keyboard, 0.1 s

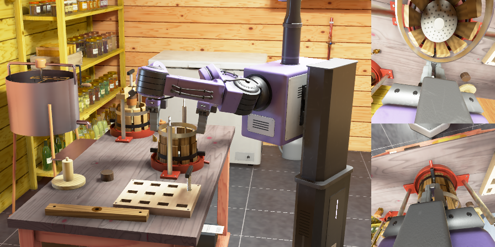R 60 567 1826, -14 99 3, -19 1 -98, 11. L -117 567 1861, -3 100 1, -19 1 -98, 11. Base. Camera 712, 0 28 96, 100 0 0

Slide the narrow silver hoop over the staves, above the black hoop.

R> f2 x11 L> a1 f2 x11
